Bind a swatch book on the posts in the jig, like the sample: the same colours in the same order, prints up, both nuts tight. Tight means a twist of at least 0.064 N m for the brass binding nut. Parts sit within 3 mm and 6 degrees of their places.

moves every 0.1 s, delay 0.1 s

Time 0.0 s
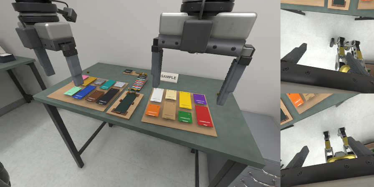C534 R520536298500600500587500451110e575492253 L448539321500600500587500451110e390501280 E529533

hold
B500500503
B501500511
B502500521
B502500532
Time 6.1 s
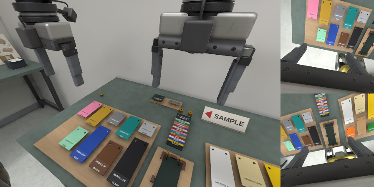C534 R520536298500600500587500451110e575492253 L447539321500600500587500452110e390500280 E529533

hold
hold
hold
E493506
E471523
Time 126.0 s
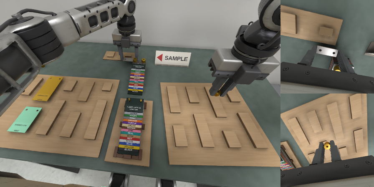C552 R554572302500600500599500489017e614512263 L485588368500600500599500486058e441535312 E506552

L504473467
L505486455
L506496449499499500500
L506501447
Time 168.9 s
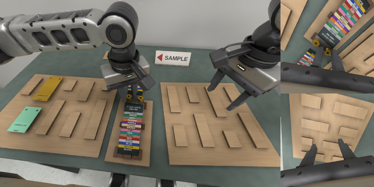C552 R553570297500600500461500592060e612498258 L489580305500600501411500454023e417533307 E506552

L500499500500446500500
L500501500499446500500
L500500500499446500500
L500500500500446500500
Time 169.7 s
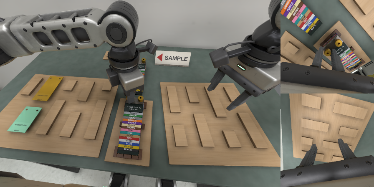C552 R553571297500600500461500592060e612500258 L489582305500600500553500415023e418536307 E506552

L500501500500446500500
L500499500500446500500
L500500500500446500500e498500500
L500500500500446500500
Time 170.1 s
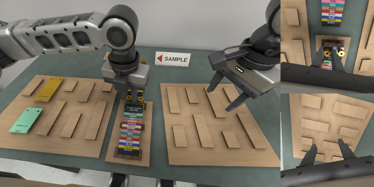C552 R554572297500600500461500592060e612499258 L489582305500600500600500491023e418537307 E506552

L500500500500446500500
L500500500500446500500e498500500
L500500500500445500500
L500500500500445500500
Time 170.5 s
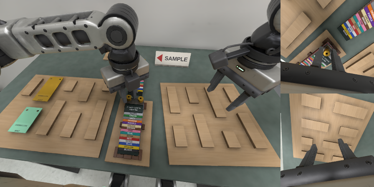C552 R554571297500600500461500592060e612499258 L489581305500600500581500559023e418536307 E506552

L500500500500450500500
L500500500500469500500
L500500500500489500500
hold
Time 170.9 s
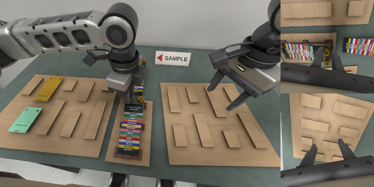C552 R554571297500600500461500592060e612499258 L489581305500600500534500594023e418537307 E506552

hold
L500500500500500500490
hold
hold
hold
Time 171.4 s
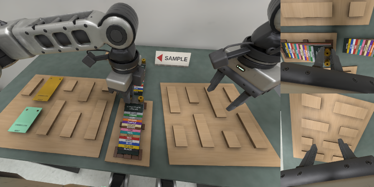C552 R554571297500600500461500592060e612499258 L489581305500600500534500594017e418537307 E506552

L500500501500512500495
L500500501500534500500e498497500
L500500501501549500500
L500500501501554500500
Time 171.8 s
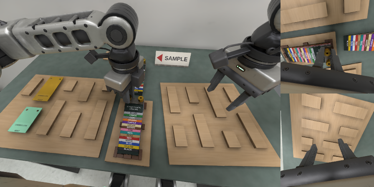C552 R554571297500600500461500592060e612499258 L489582305500600500555500584017e418536307 E506552

L500500501500555500500
L500500501500555500500
L500500501500554500500
L500500501500554500500e500497500
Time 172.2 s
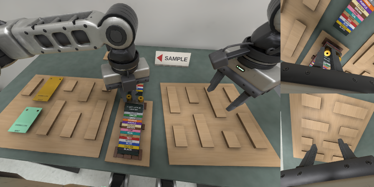C552 R554571297500600500461500592060e612499258 L489582305500600500599500517017e417537307 E506552

L500500501500554500500
L500500501501554500500
L500500501501554500500
L500500501501555500500
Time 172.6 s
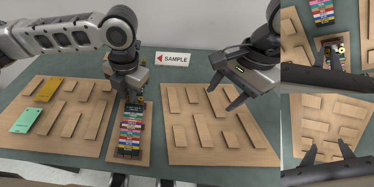C552 R554572297500600500461500592060e612499258 L489582305501600500573499432017e417537307 E506552

L500500501501555500500
L500500501501554501500
L500500501501554501500
L500500501500554500500e500497500
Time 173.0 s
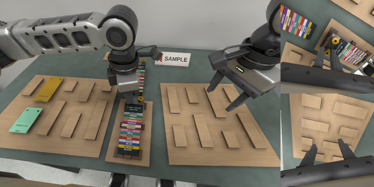C552 R554572297500600500461500592060e612499258 L489582305500600500500500400017e418537307 E506552

Re500503499 L500500501500554500500
L500500501501554500500
L500500501501554500500e498498500
L500500501500555500500
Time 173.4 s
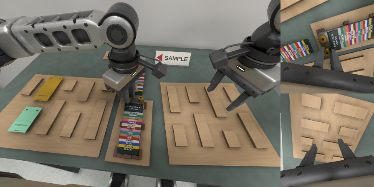C552 R553571297500600500461500592060e612499258 L489581305500600500434500425017e418536307 E506552

L500500501500555500500
L500500501501554500500
L500500501501554500500
L500500501501554500500
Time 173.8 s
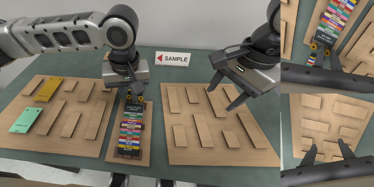C552 R554571297500600500461500592060e612499258 L489582305500600500400500498017e418536307 E506552

L500500501500554500500
L500500502500554500500e498497500
L500500501500554500500
L500500501501554500500
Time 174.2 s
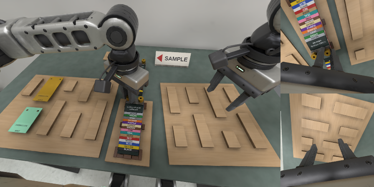C552 R554571297500600500461500592060e612499258 L489582305500600500430500571017e417535307 E506552

L500500501501542500510
L500500501500521500506
hold
L500500500
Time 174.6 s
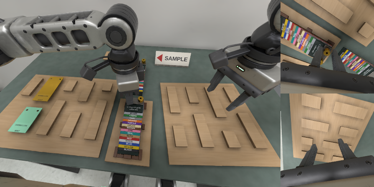C552 R553571297500600500461500592060e612499258 L489582305500600500482500598023e417535307 E506552

L500500500501487500500
L500500500501465500500
L500500500500451500500e499499500
L500500500499447500500
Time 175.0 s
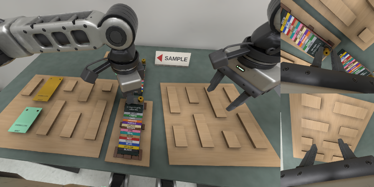C552 R553571297500600500461500592060e612499258 L489582305500600501459499591023e417535307 E506552

L500500500500446500500
L500500500500445500500
L501500500500446500500e501498501
L500500500500446500500
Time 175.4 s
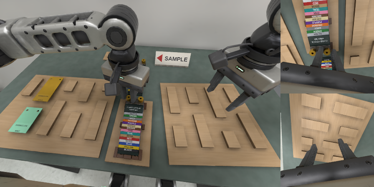C552 R554572297500600500461500592060e612499258 L489582305500600500405500532023e417536307 E506552

L500499500500446500500
L500499500500445500500
L500501499500445500500
L500500500500446500500
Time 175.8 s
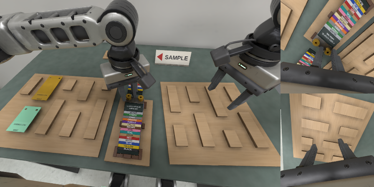C552 R553570297500600500461500592060e612499257 L489580305500600500412500453023e418534307 E506552

L500500500500446500500
L500500500500446500500e501497500
L500500500500446500500
L500500500500446500500
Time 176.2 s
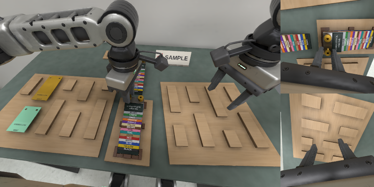C552 R554570297500600500461500592060e612499257 L489581305500600500475500403023e418535307 E506552

L500501500500446500500
L500500500500445500500
L500500500500445500500
L500500500500446500500
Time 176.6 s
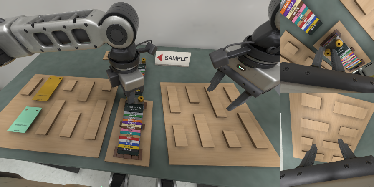C552 R553571297500600500461500592060e612499258 L489581305500600500562500422023e418536307 E506552

L500500500500446500500e499498500
L500500500500446500500
L500500500500446500500
L500500500500446499500
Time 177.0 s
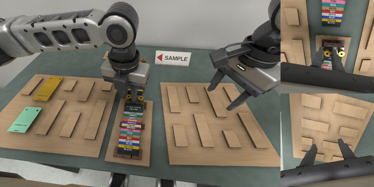C552 R553571297500600500461500592060e612499258 L489581305500600500598500482023e418535307 E506552

L500500500500445499500
L500500500500445500500
L500500500500446500500e500498500
L500500500500446500500
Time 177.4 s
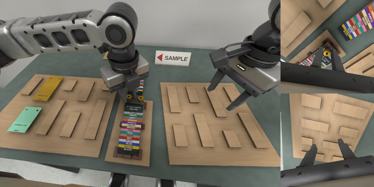C552 R554571297500600500461500592060e612499258 L489581305500600500580500560023e418536307 E506552

L500500500500458500500
L500500500500480500500
hold
hold
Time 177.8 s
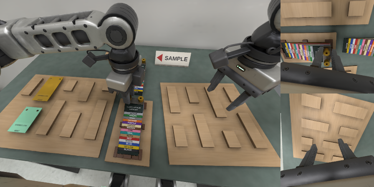C552 R554571297500600500461500592060e612499258 L489581305500600500534500594023e417536307 E506552

L500500500500500500490
hold
hold
hold
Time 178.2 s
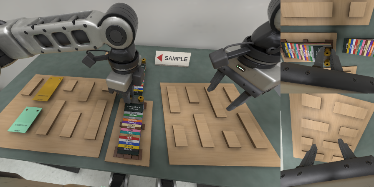C552 R554571297500600500461500592060e612499258 L489581305500600500533500594017e417536307 E506552

L500500501500504500495
L500500501500523500500
L500500501500543500500
L500500501500552500500
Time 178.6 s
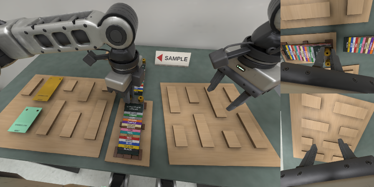C552 R554571297500600500461500592060e612499258 L489581305500600500547500588017e417536307 E506552

L500500501500555500500e500498500
L500500501501555500500
L500500501501554500500
L500500501500554500500
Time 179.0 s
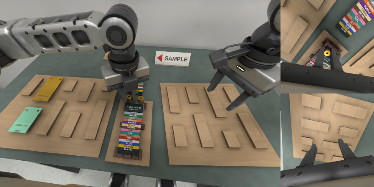C552 R554571297500600500461500592060e612499258 L489582305500600500596500527017e417536307 E506552

L500500501500555500500
L500500501501555500500e499496500
L500500501501554500500
L500500501501554501500
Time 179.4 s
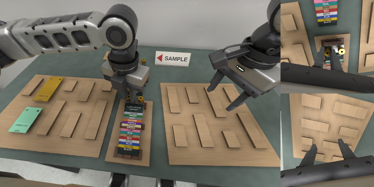C552 R554571297500600500461500592060e612499258 L489582305501600500585499448017e417536307 E506552

L500500501500554501500
L500500501500554500500
L500500501501554500500
L500500501501555500500
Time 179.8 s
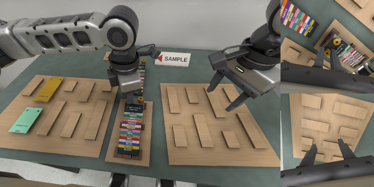C552 R553572297500600500461500592060e612499258 L489582305500600499521499402017e418536307 E506552

L500500501501555500500
L500500501500554500500
L500500502500554500500
L500500502501554500500e498497500
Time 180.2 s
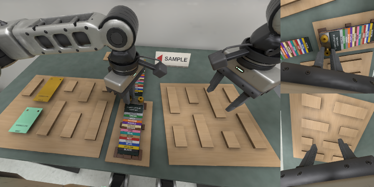C552 R554572297500600500461500592060e612499258 L489582305500600500442500419017e418537307 E506552

L500500501501554500500
L500500501501555500500
L500500501501555500500
L500500501500554500500
